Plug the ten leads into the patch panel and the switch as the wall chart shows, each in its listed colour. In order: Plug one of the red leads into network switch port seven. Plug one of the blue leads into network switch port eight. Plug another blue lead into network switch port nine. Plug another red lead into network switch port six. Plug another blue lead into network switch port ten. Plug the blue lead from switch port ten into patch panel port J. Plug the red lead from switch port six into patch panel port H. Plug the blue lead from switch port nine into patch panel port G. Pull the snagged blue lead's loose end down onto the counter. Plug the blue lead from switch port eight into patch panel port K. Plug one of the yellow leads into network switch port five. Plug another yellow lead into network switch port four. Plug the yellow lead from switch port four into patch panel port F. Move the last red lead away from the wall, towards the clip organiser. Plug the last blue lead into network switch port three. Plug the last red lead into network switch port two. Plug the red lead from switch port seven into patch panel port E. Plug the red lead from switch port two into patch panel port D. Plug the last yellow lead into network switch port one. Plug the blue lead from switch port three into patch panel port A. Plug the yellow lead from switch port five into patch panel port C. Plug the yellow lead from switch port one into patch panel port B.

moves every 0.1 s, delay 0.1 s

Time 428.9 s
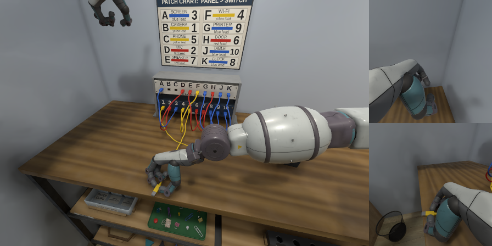C535 R476615321465584458422500563004t526539632i527571634m509554591e625544307 L432506422505584554600500491014t524466633i526418635m509446592e396493299 E495534

Rt499509497i501492497m500500496
R500500500t499509497m500500496
R500492500m500500496e499492500
R500481500m500500496
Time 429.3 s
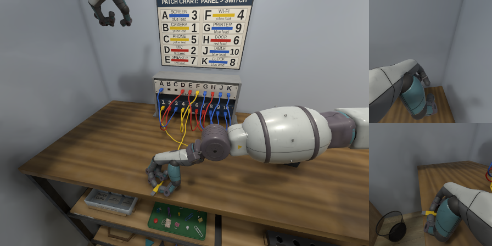C535 R476615321465584458422500563002t526540632i527570635m509554586e625544307 L432506422505584554600500491014t524466633i526418635m509446592e396493299 E495534

R499466500t500508497m500500496
R500456500t499505499i501495498m500500496
R500448501t499504499m500501497e505474495
R500445501500501500500e503472495
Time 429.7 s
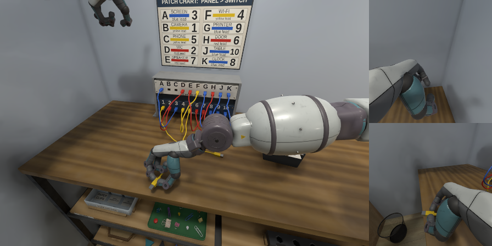C535 R476604321465584458422499563002t525540633i527570635m509554581e626538306 L432506423505584554600500491014t524466633i526418635m509446592e396493299 E495534

R500445504500504500500m500501499e505469493
R501451508500509500500
R503464514500514500500t500506498
R504482515499518499500t501507497i501494497
